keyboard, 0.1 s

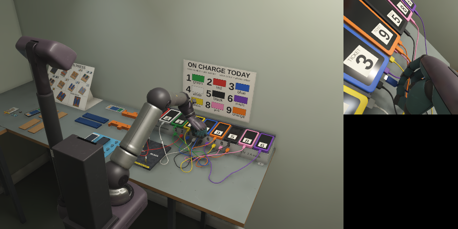R 146 910 1338, -6 100 -7, 86 2 -51, 0, tips 18 40 107, 19 54 109, 7 45 62, -10 43 55, -22 42 50. Base. Camera 1802, 0 49 87, 100 0 0

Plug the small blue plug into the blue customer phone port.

> d1 w2
